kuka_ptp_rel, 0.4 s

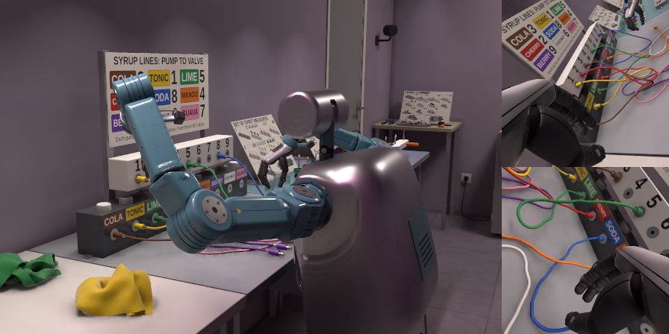R joints 91 90 -48 128 101 -76 5, 437 -331 119, 2 -6 -100, 82 57 -2, 24, tips 16 27 124, 23 67 125, 7 66 125. L joints 125 79 -56 95 126 -98 -18, 425 368 288, 9 -17 -98, -58 79 -19, 24, tips 15 -27 124, 24 -66 125, 6 -67 125. Torso joints 151. Base. Camera -340 1388 520, 44 -88 -18, -89 -45 0

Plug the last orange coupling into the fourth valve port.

R: PTP_REL {A1 -0.89, A2 18.20, A3 -8.92, A4 -1.15, A5 4.52, A6 11.26, A7 -5.95}
R: GRIP(24.7)
L: PTP_REL {A1 -0.10, A2 -0.03, A3 -0.06, A4 -0.06, A5 -0.04, A6 0.06, A7 -0.09}
L: GRIP(24.6)
